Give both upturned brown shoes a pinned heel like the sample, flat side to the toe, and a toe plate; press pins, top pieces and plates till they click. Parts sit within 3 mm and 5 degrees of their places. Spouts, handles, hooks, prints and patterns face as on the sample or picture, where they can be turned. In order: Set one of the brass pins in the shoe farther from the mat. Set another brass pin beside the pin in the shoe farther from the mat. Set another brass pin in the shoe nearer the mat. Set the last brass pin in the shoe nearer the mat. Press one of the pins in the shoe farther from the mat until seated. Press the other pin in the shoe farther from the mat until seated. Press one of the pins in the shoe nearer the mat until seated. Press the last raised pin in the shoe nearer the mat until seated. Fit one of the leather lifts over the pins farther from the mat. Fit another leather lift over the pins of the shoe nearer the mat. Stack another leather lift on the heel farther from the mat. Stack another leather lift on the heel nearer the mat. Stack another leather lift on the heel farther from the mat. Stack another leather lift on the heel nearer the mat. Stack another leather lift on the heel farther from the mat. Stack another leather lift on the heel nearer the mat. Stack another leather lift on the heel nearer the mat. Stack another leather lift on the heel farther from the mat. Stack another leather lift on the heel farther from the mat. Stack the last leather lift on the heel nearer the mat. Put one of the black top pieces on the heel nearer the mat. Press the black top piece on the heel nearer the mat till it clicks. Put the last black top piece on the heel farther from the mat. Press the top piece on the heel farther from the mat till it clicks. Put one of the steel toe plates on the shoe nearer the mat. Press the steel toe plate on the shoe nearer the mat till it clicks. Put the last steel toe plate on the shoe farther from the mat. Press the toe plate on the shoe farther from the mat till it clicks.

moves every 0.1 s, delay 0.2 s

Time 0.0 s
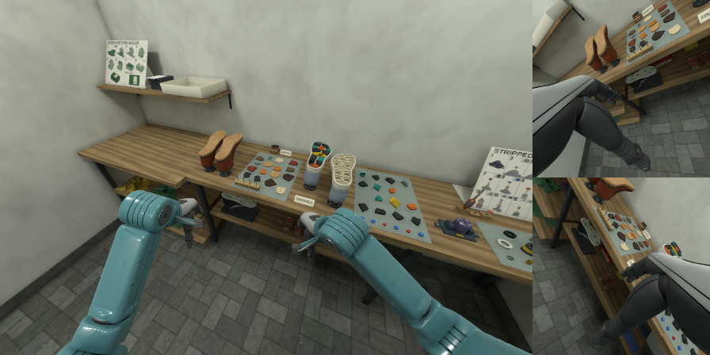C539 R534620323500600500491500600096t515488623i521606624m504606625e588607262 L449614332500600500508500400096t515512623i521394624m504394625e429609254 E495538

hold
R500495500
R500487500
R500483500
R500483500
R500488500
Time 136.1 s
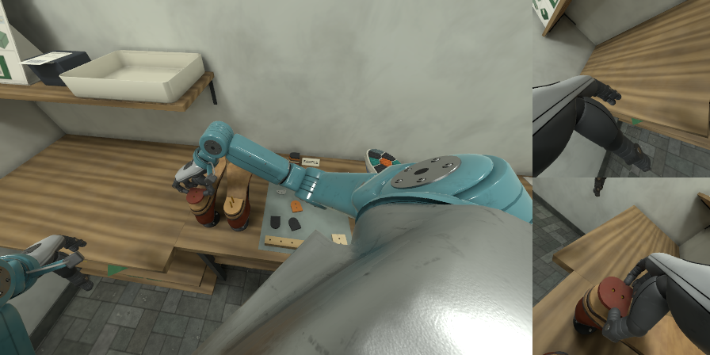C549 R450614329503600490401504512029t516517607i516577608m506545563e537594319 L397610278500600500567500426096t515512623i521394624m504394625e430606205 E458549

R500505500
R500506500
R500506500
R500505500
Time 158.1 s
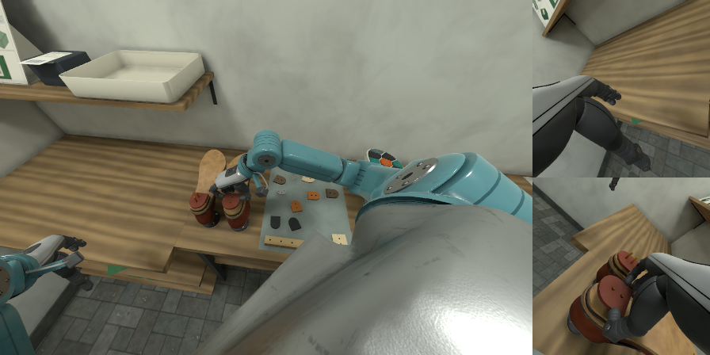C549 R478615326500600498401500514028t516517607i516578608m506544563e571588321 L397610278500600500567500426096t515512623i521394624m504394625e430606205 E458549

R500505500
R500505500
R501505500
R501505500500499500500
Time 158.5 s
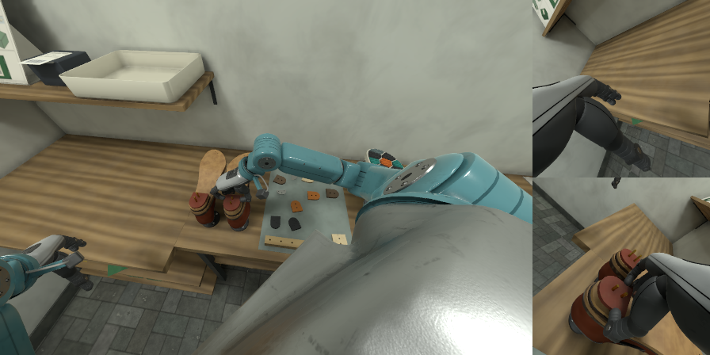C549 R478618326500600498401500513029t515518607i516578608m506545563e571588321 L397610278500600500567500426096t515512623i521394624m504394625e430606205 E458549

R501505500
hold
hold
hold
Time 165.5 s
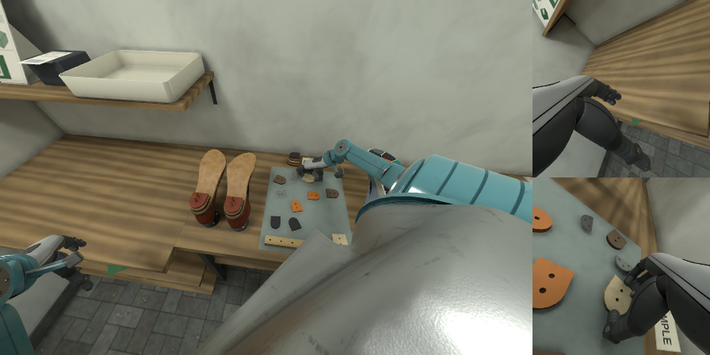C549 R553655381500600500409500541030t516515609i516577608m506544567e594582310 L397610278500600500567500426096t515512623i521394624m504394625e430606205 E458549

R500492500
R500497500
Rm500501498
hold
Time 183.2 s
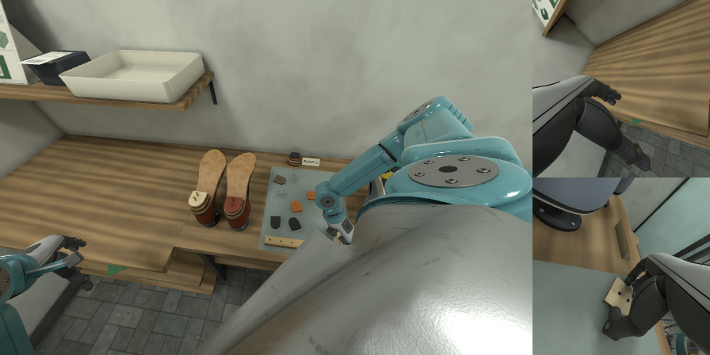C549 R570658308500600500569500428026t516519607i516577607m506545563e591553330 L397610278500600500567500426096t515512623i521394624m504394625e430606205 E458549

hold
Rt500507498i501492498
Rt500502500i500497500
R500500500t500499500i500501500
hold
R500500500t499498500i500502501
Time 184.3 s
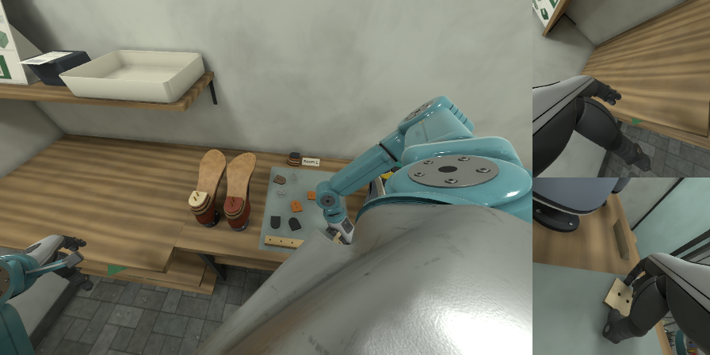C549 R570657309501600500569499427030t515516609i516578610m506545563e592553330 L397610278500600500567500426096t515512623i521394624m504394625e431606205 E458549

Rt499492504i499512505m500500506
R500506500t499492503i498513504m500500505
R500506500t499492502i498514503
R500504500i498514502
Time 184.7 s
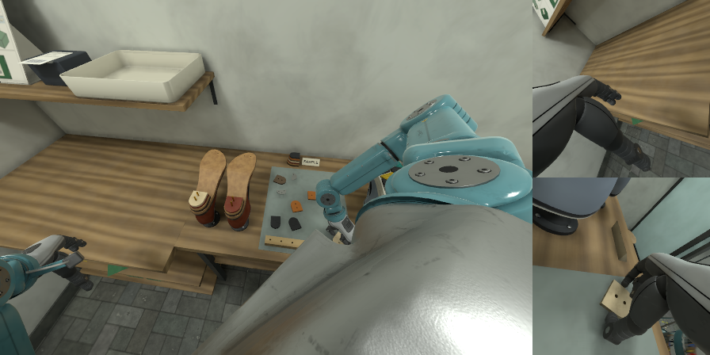C549 R570655309501600499569499427033t515512614i516578616m506544571e593552329 L397610278500600500567500426096t515512623i521394624m504394625e431606205 E458549

R500502500t500494500m500500501
R501502500501500501500t501499499i500505499
Rt501507499i501495500
Rt501513498i501487499m500500497
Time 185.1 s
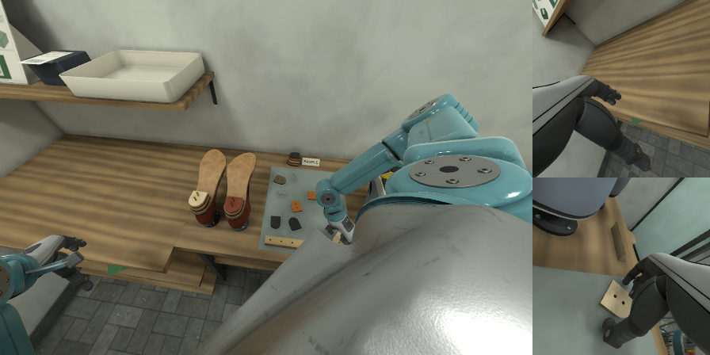C549 R570655309501600499569499427046t514505616i514589618m506544574e593552329 L397610278500600500567500426096t515512623i521394624m504394625e431606205 E458549

Rt501515498i502484499
R499502501t501510499m500500497
Rt501504499i501494499m500500497
Rt500498500i500501500m500500497e503503497
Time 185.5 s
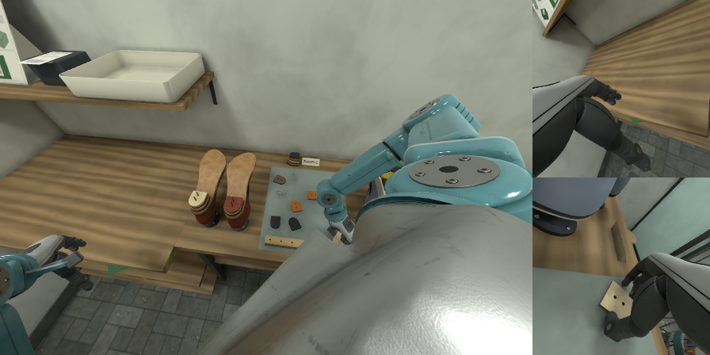C549 R570655308501600500569500427029t515517614i515579617m506544572e593552329 L397610278500600500567500426096t515512623i521394624m504394625e430606205 E458549

Rt500497500i500503500m500500497e506505494
Rt500498500m500500497
Rt500499499i500502499e505504495
Ri500501499m500501498e507505493
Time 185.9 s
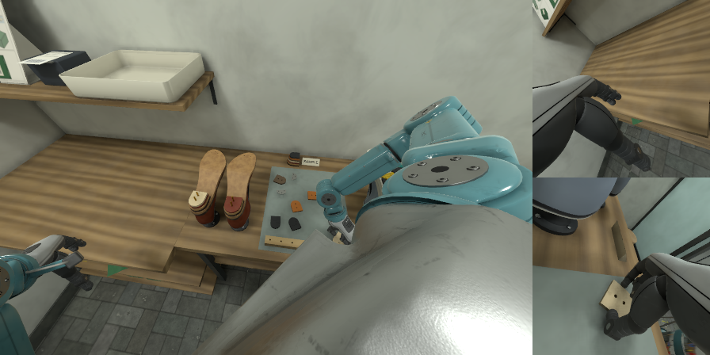C549 R570655308500600500569500427028t516517614i516577616m506544568e594553328 L397610278500600500567500426096t515512623i521394624m504394625e430606205 E458549

Rt499494500i499505498m500500507
Re505503495
Ri499504500m500500507e506504494
Ri500501500e506505493
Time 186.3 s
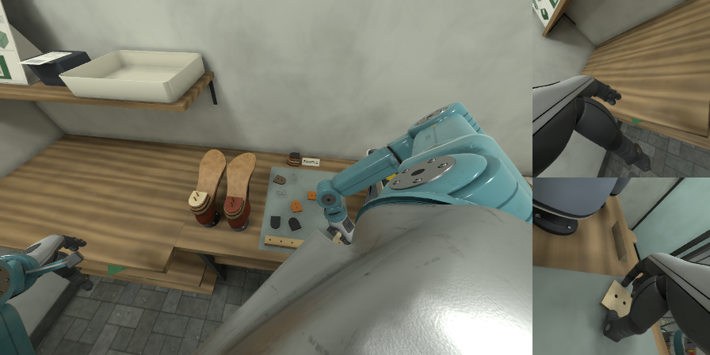C549 R570655308500600500569500427032t516515613i516580615m506544567e596554326 L397610278500600500567500426096t515512623i521394624m504394625e430606205 E458549

Rm500500501
Re506505493
Re506507492
Re506506492
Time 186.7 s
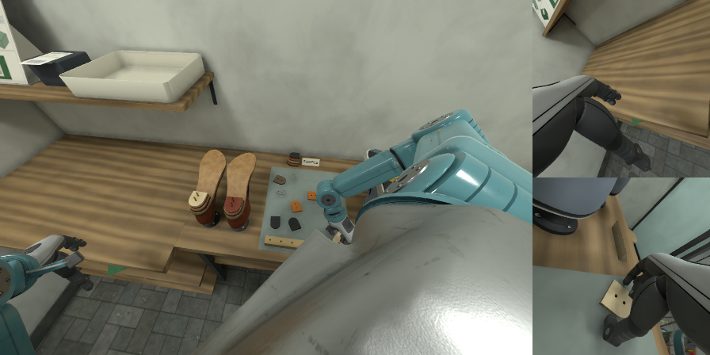C549 R570656309500600500569500427038t515510613i515583615m506544574e599557322 L397610278500600500567500426096t515512623i521394624m504394625e430606205 E458549

Re506507491
Re507509489
Re507510488
Re507511487
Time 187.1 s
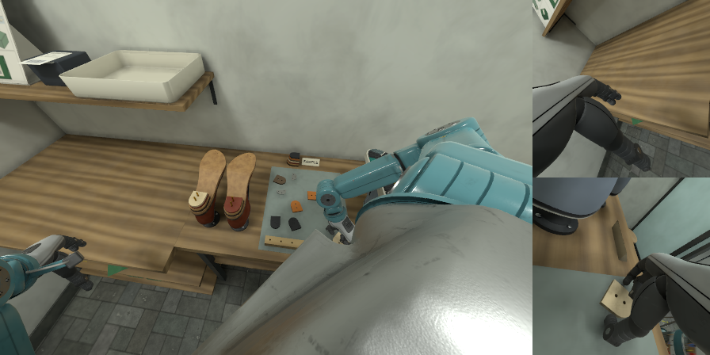C549 R570655308500600500569500427038t515510613i515583614m506544574e601559320 L397610278500600500567500426096t515512623i521394624m504394625e430606205 E458549

Re507513484
Re508515481
Re507519477
Re506521474
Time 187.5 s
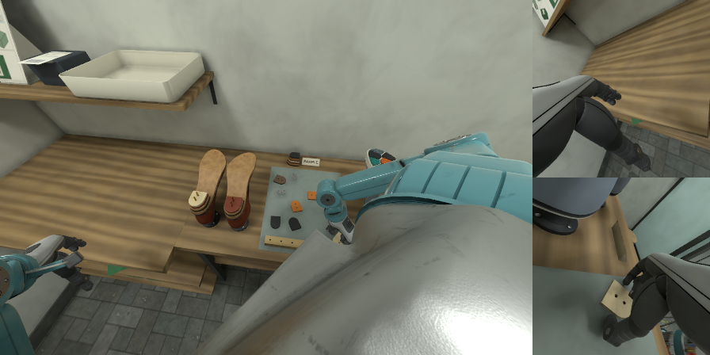C549 R570655308500600500569500427038t515510613i515583614m506544574e604564314 L397610278500600500567500426096t515512623i521394624m504394625e430606205 E458549

Re504519476
hold
hold
hold
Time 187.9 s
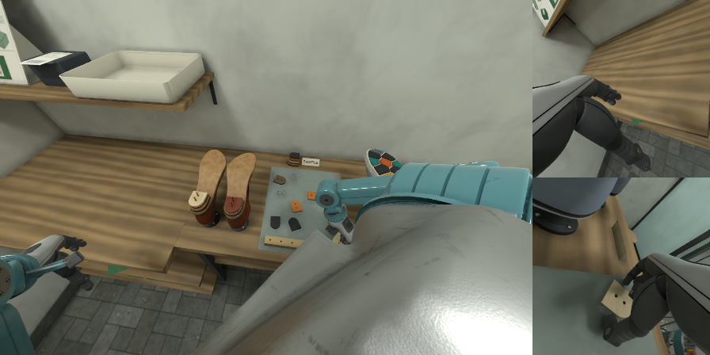C549 R570656308500600500569500427038t515510613i515583614m506544574e606572304 L397610278500600500567500426096t515512623i521394624m504394625e431606205 E458549

hold
R499489495e503487508
R498477489e506475514
R497470475e508473509
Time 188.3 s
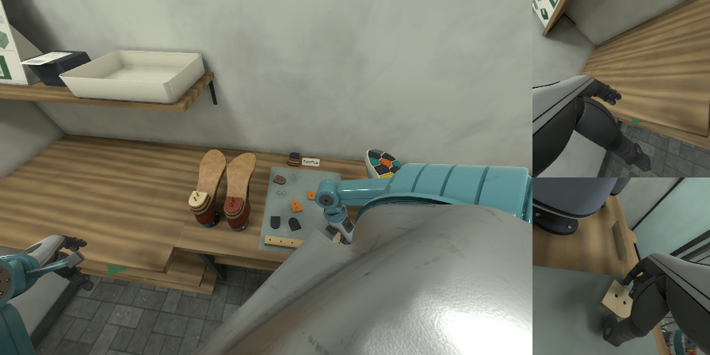C549 R570656309500600500569500427038t515510613i515583614m506544574e606573303 L397610278500600500567500426096t515512623i521394624m504394625e431606205 E458549

R495469463499501500500e508479502
R496475465499505500500e508485497
R497482474500510500500e508489494
R498488483500518500500e512496481
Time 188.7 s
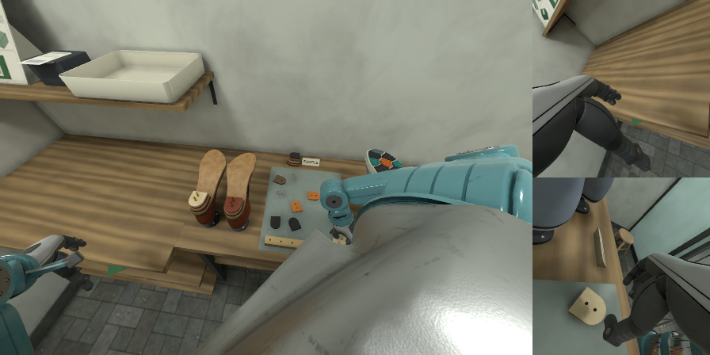C549 R568642296500600500568500426038t515510613i515583614m506544574e610561306 L397610278500600500567500426096t515512623i521394624m504394625e430606205 E458549

R498492487499526500500e515502468
R499492488499532500500e517504456
R499492489500535500500e517506445
R499491489500537500500e510513435
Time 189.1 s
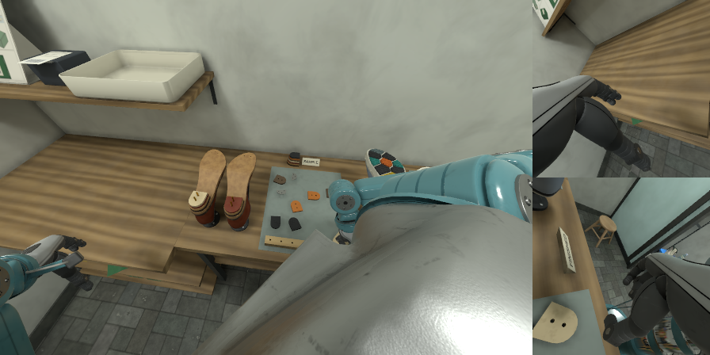C549 R568638290500600500547500412038t515510613i515583614m506544574e615560298 L397610278500600500567500426096t515512623i521394624m504394625e431606205 E458549

R499492491500538500500e504513435
R500497500500537500500e497514445
R501503509500537500500e490519452
R502506513500537500500e488518460
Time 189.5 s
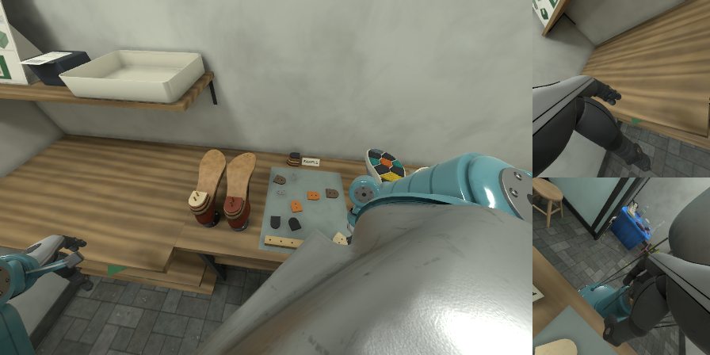C549 R567633285500600500487500401038t515510613i515583614m506544574e619566267 L397610278500600500567500426096t515512623i521394624m504394625e430606205 E458549

R502507514500537500500e487515466
R502507514501537500500e480521465
R501507513500537500500e478521466
R501508512500537500500e480515471
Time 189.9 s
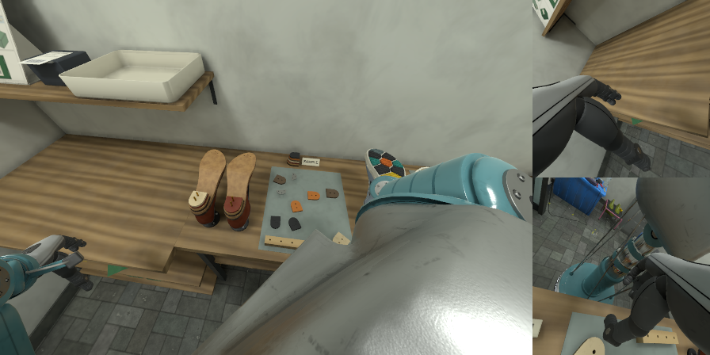C549 R568636291500600500436500423038t515510613i515583614m506544574e612574250 L397610278500600500567500426096t515512623i521394624m504394625e430606205 E458549

R502508513500537499500e482510474
R502507513501537499500e485504475
R502507513501537500500
R502508513500537500500
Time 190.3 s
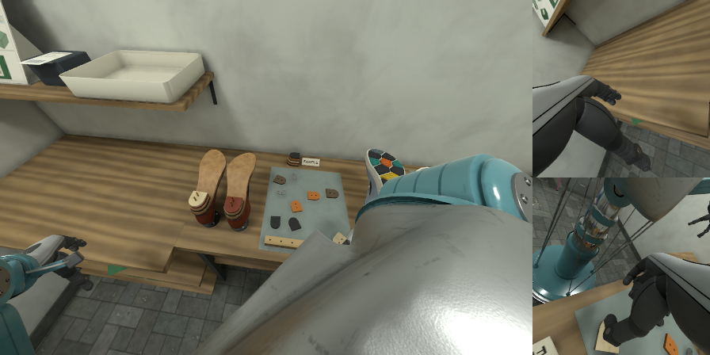C549 R569639296500600499407500463038t515510613i515583614m506544574e605579241 L397610278500600500567500426096t515512623i521394624m504394625e430606205 E458549

R501508513500537500500
R501508512501537500500
R501508512501537500500e480502479
R502508511500534500500e494492486
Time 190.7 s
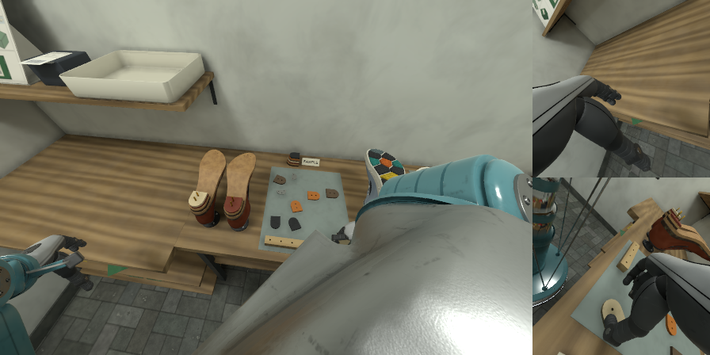C549 R569642301500600499402500519038t515510613i515583614m506544574e597582231 L397610278500600500567500426096t515512623i521394624m504394625e430606205 E458549

R502508511500529500500e502489492
R501510510501521500500e504492497
R501511508501513500500e504497501
R501507505500506500500e502500502
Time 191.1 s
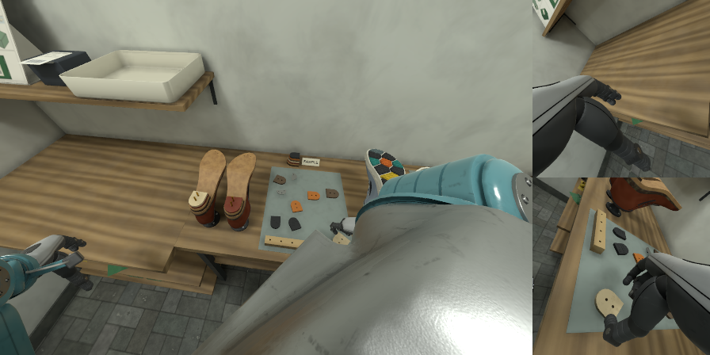C549 R570646306500600499423500564038t515510613i515583614m506544574e592580225 L397610278500600500567500426096t515512623i521394624m504394625e430606205 E458549

Re501500501
hold
hold
R500503500
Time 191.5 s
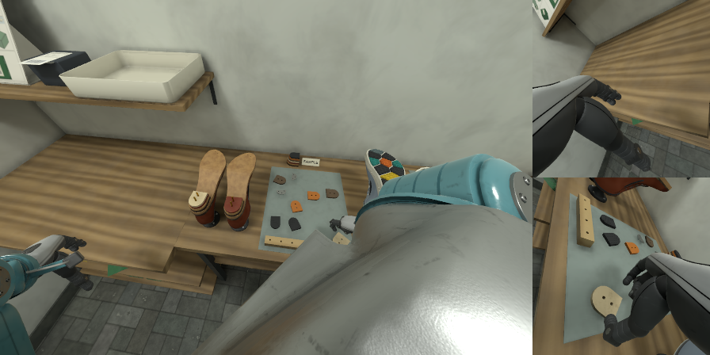C549 R570649309500600500432500573038t515510613i515583614m506544574e594580225 L397610278500600500567500426096t515512623i521394624m504394625e430606205 E458549

R500507500
R500510501
R500511501
R500511500
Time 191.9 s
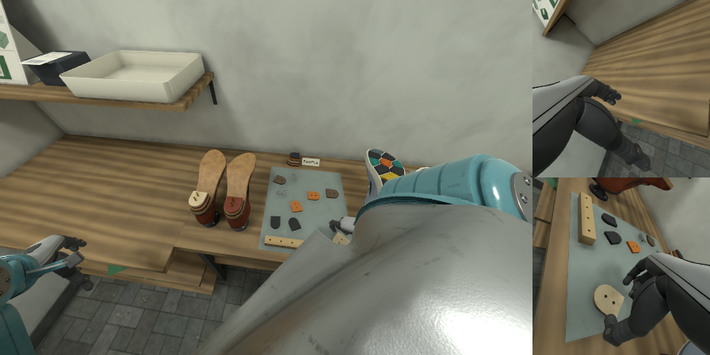C549 R570651309500600500431500573038t515510613i515583614m506544574e593580226 L397610278500600500567500426096t515512623i521394624m504394625e430606205 E458549

R500510500500501499500
R500508500
R500505500500500500500
hold
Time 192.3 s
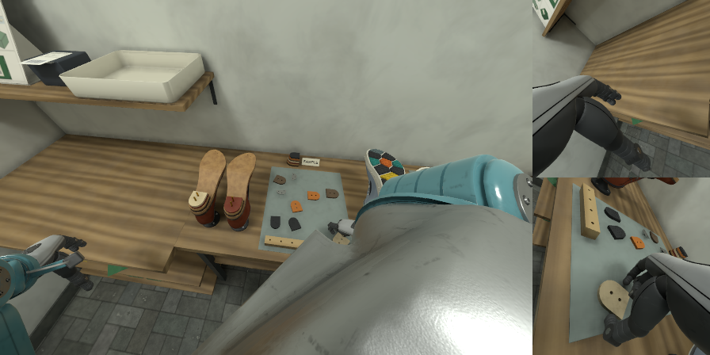C549 R570656309500600500432500573038t515510613i515583614m506544574e592583227 L397610278500600500567500426096t515512623i521394624m504394625e431606205 E458549

Ri500500501
hold
Rt501501501
R500504500t501503497i500497496
R500508500t501506494i501495493
R500512500
R500510500t501504496i501496497
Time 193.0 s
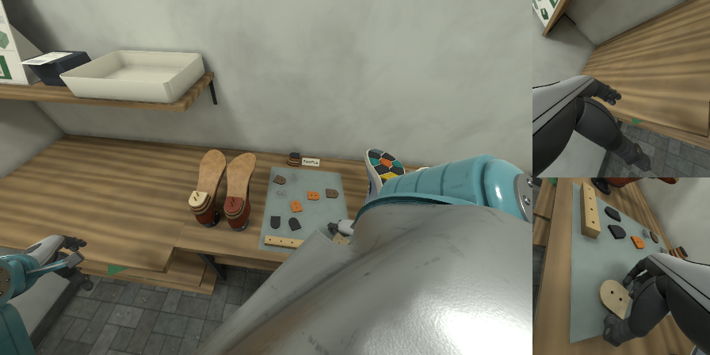C549 R571656309500600500432500573037t515511613i515582614m506544574e592583227 L397610278500600500567500426096t515512623i521394624m504394625e431606205 E458549

Rt501505499i500495500
Rt501505500
Rt500502500i500498500
Rt501506499i501495499m500500497
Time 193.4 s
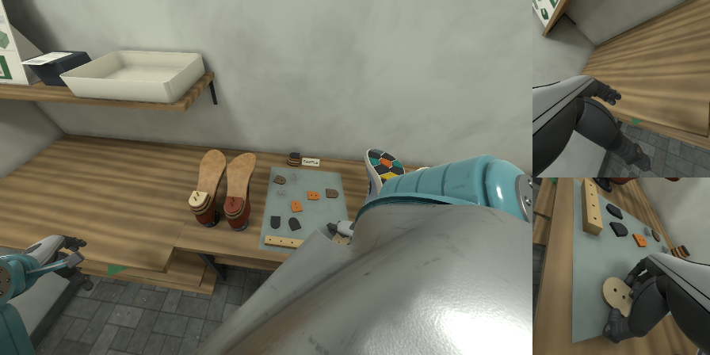C549 R570658309500600500432500573028t516517606i516577607m506544574e592584228 L397610278500600500567500426096t515512623i521394624m504394625e431606205 E458549

Rt501510498i501491498
R500503499m500500497
R500500499t501510498i502490498m500500497
R500498499m500500497
R500495499m500500497
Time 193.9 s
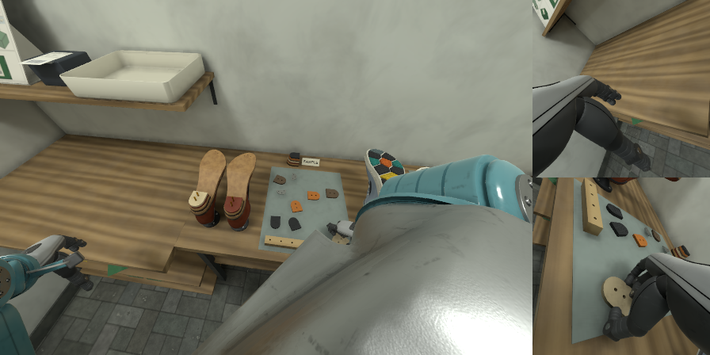C549 R570658309500600500432500573026t516519606i516577607m506544571e592584228 L397610278500600500567500426096t515512623i521394624m504394625e431606205 E458549

R500491500
R500489500m500500497
R500487500
R500487500
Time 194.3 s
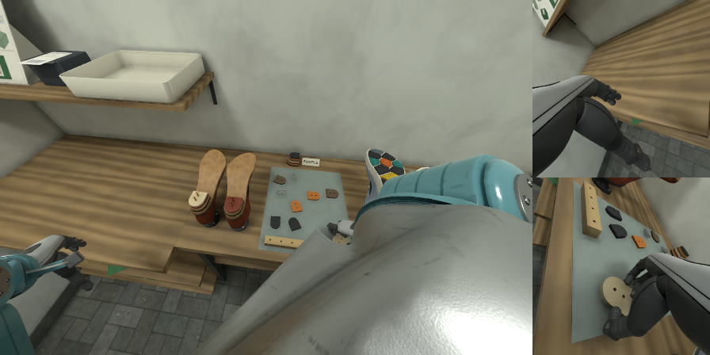C549 R570656309500600500432500573026t516519607i517577607m506544568e592582227 L397610278500600500567500426096t515512623i521394624m504394625e431606205 E458549

R500492500m500500497
hold
hold
Rm500501499
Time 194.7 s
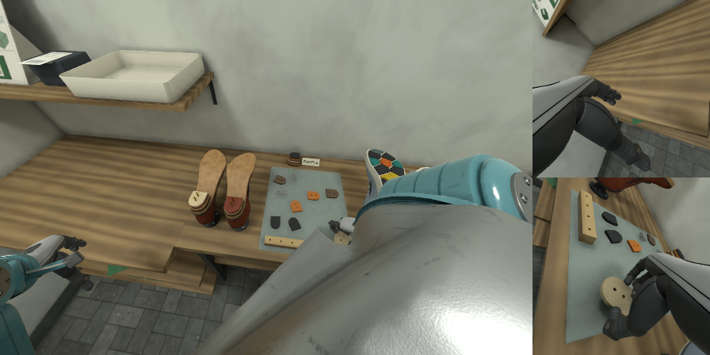C549 R570651309500600500432500573026t516519607i517577607m506544565e594580226 L397610278500600500567500426096t515512623i521394624m504394625e430606205 E458549

R499498501
R491491504500498500500
R480484507500494500500
R468478511500486500500e509508518
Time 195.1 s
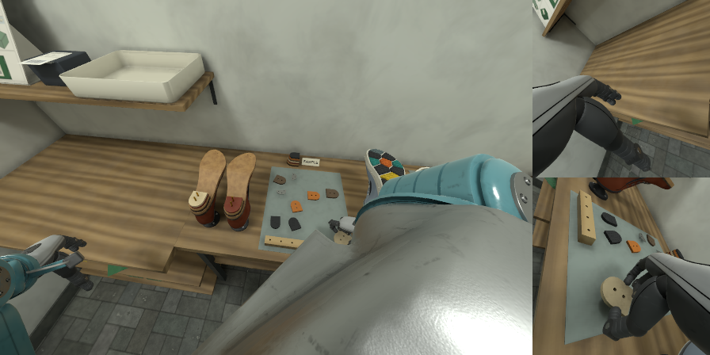C549 R569649310500600500431500572026t516519607i517577607m506545563e594580226 L397610278500600500567500426096t515512623i521394624m504394625e430606205 E458549

R459474514500479501500
R453471517499475501500
R450470518499474501500
R450471517499474501500
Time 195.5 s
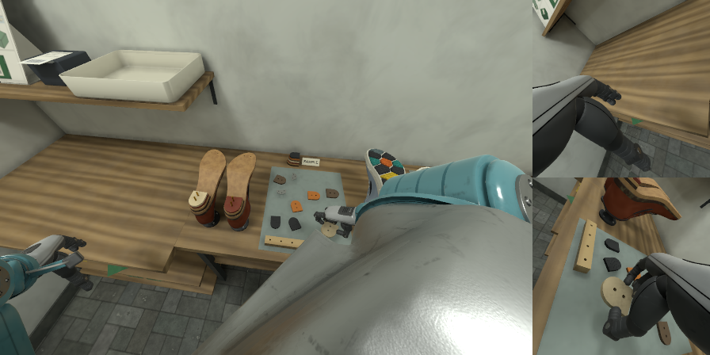C549 R555640314500600500416500555026t516519607i517577607m506545563e598583234 L397610278500600500567500426096t515512623i521394624m504394625e431606205 E458549

R453472516499476501500e504514571
R456473515500483500500
R456473515500490500500
R452471516
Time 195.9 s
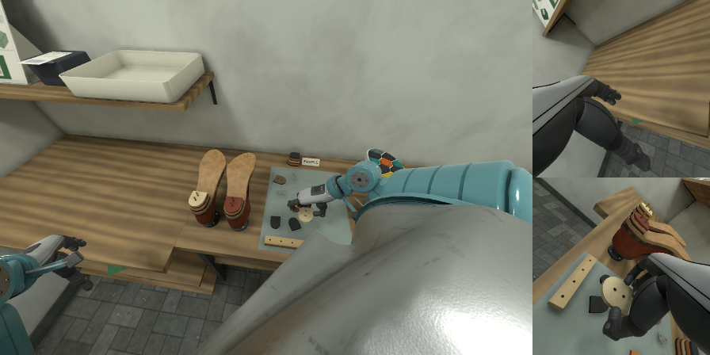C549 R534627322500600499402500521026t516519607i517577607m506545563e604589263 L397610278500600500567500426096t515512623i521394624m504394625e430606205 E458549

R449470517
R446472516e462507560
R444474513e453507554
R442478508e447507546
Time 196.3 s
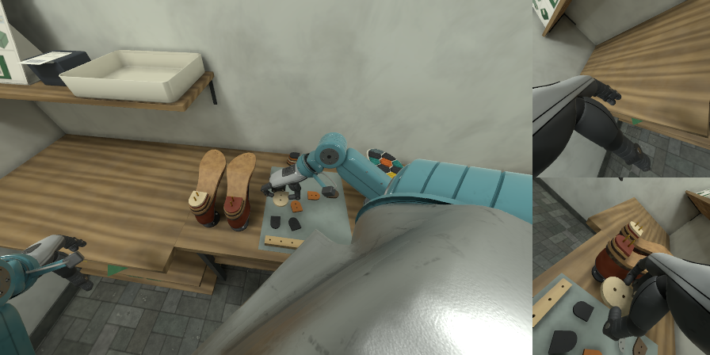C549 R513615329501600499401501515026t516519607i517577607m506545563e596593291 L397610278500600500567500426096t515512623i521394624m504394625e430606205 E458549

R441484503e444507535
R445491497e447507522
R452497493e454507511
R463501493
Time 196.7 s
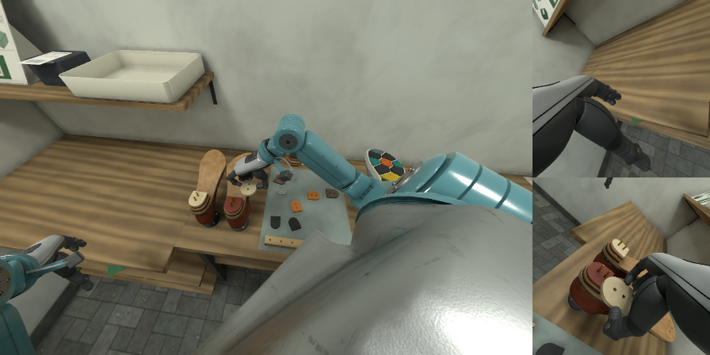C549 R488607331501600498401501516026t516519607i517577607m506545563e573596311 L397610278500600500567500426096t515512623i521394624m504394625e431606205 E458549

R474502495
R486502498
hold
hold
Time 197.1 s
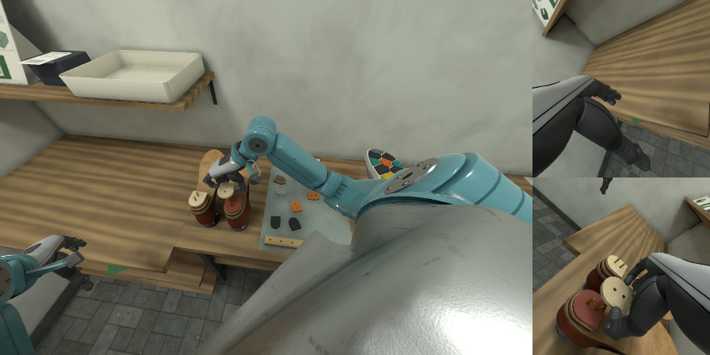C549 R474608329500600498401500515026t516519607i517577607m506545563e557598315 L397610278500600500567500426096t515512623i521394624m504394625e431606205 E458549

hold
R506503494500498501500
R512507490500497501500
R512510491500498500500
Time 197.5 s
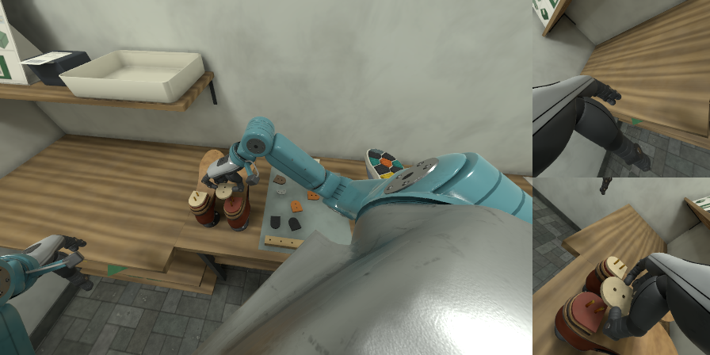C549 R474608328499600499401500514026t516519607i517577607m506545563e558598314 L397610278500600500567500426096t515512623i521394624m504394625e431606205 E458549

R508510494500498500500
R504506497
hold
hold
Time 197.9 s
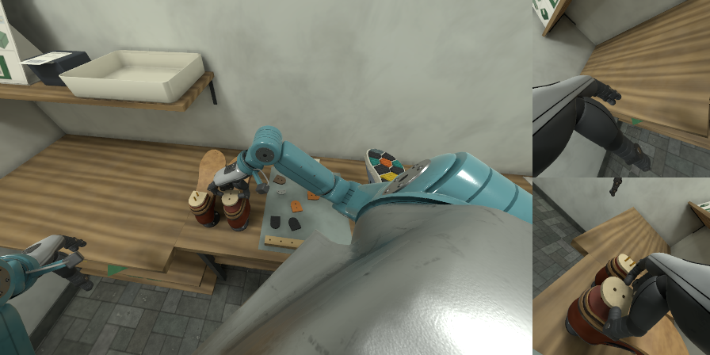C549 R478612325499600499401499511026t516519607i517577607m506545563e563599311 L397610278500600500567500426096t515512623i521394624m504394625e431606205 E458549

hold
R500502500
R500504500
R500504500
R499503500
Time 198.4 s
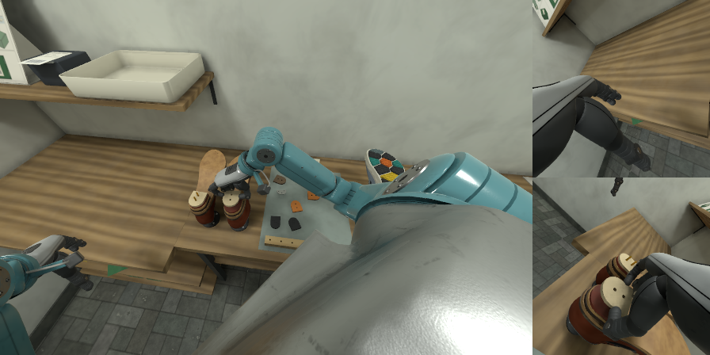C549 R478612325499600499401499511026t516519607i517577607m506545563e564599311 L397610278500600500567500426096t515512623i521394624m504394625e431606205 E458549

R499504500
R500504500
R500504500500501499500
R500505500
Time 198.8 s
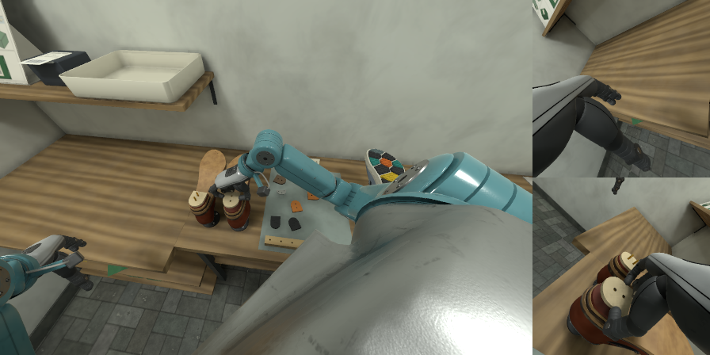C549 R478614325499600499401499511026t516519607i517577607m506545563e564599310 L397610278500600500567500426096t515512623i521394624m504394625e430606205 E458549

R500505500500501500500
R501505500
R500505500500502500500
R500505500
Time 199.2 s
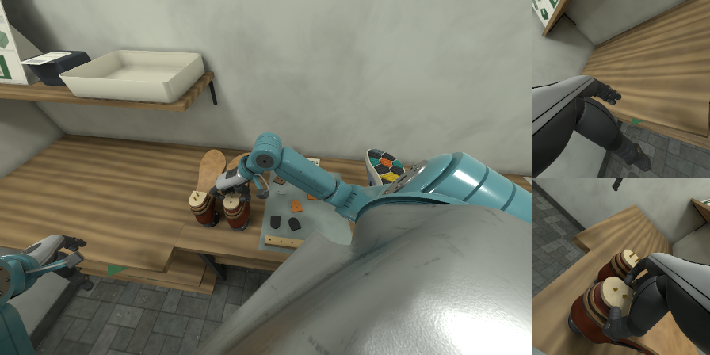C549 R478616325500600499401500513026t516519607i517577607m506545563e565600309 L397610278500600500567500426096t515512623i521394624m504394625e430606205 E458549

R500504500
R500504500500501500500
R500504500
hold
